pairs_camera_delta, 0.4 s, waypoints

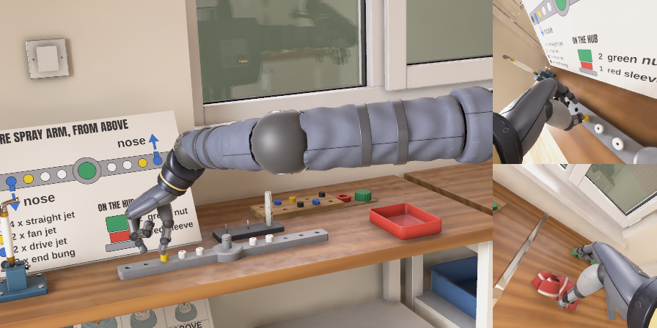R 674 -149 1515, 6 97 24, -18 -23 96, 96, tips 15 -12 123, 21 106 124, 4 106 125, -13 107 122, -28 104 102. L -181 160 1331, 6 97 24, 98 -1 -20, 11, tips 15 -29 124, 15 -66 125, 6 -44 71, -10 -40 63, -22 -39 59. Base. Camera 1314, -6 -97 -24

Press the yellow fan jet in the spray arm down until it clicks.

R: position x=+0 y=+0 z=+0 | L: position x=-2 y=+16 z=+3 rotation rx=+0.0 ry=-0.1 rz=+0.1 grip=+1 thumb thumb_x=+0 thumb_y=+1 thumb_z=+0 index index_x=+0 index_y=+0 index_z=+0 middle middle_x=+0 middle_y=+0 middle_z=+3 ring ring_x=+0 ring_y=+0 ring_z=+3 little little_x=+0 little_y=+0 little_z=+0 | base forward=+0 left=+0 turn_left=+0.0
